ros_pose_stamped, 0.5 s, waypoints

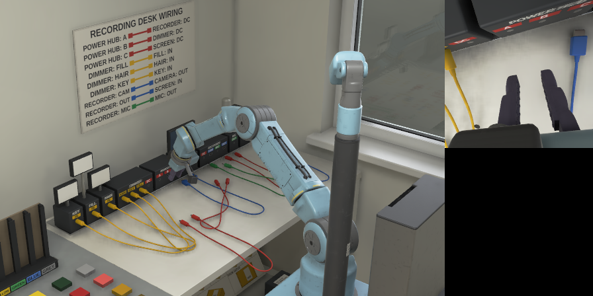R 774 -171 74, 45 -3 -89, -6 -100 0, 24. Base. Camera -695 1396 1155, 57 -71 -41, -78 -63 1
pose: {position: {x: 0.7742, y: -0.1705, z: 0.0739}, orientation: {x: 0.972, y: -0.031, z: 0.231, w: 0.008}}
gripper: {position: 0.0245}
base: {forward: 0.0000, left: 0.0000, turn_left: 0.000}

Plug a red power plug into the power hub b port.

pose: {position: {x: 0.7746, y: -0.1703, z: 0.0734}, orientation: {x: 0.971, y: -0.025, z: 0.236, w: 0.006}}
base: {forward: -0.0016, left: -0.1483, turn_left: 0.002}
